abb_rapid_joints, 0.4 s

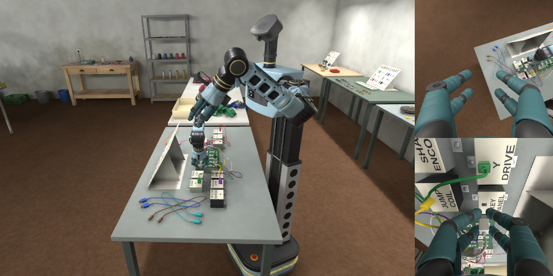R joints 59 13 -96 72 64 -89 90, 418 -91 120, -14 -30 -94, 91 -42 0, 5, tips 19 -11 131, 19 11 131, -19 15 132, -19 -15 132. L joints 87 57 -46 71 -88 99 -119, 575 363 593, 39 -40 -83, -71 -70 0, 40, tips 19 28 131, 19 -28 131, -19 -28 131, -19 28 131. Torso joints 900. Base. Camera 843 1105 888, -33 -84 -43, -93 38 -2
T_ROB_R: MoveAbsJ [59.1,13.1,-95.5,72.0,63.6,-89.0,89.8], vmax, fine, tool0;
T_ROB_R: g_MoveTo 5.4;
T_ROB_R: Set_thumb [18.6,-10.9,130.9];
T_ROB_R: Set_index [18.6,10.7,131.2];
T_ROB_R: Set_middle [-18.6,14.7,132.3];
T_ROB_R: Set_ring [-18.6,-14.6,132.3];
T_ROB_L: MoveAbsJ [86.6,56.9,-45.9,71.4,-87.6,99.2,-119.2], vmax, fine, tool0;
T_ROB_L: g_MoveTo 40.2;
T_ROB_L: Set_thumb [18.6,28.3,131.3];
T_ROB_L: Set_index [18.6,-28.1,131.4];
T_ROB_L: Set_middle [-18.6,-27.9,131.0];
T_ROB_L: Set_ring [-18.6,27.9,130.8];
Set_torso [900.1];
Set_base [0.0,0.0,0.0];

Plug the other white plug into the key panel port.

T_ROB_R: MoveAbsJ [55.5,9.1,-96.2,61.8,62.3,-84.5,85.9], vmax, fine, tool0;
T_ROB_R: Set_index [18.6,11.4,131.4];
T_ROB_R: Set_middle [-18.6,-24.2,107.2];
T_ROB_R: Set_ring [-18.6,24.4,107.2];
T_ROB_L: Set_middle [-18.6,-27.8,131.4];
T_ROB_L: Set_ring [-18.6,27.6,131.0];
Set_base [0.1,0.0,0.0];
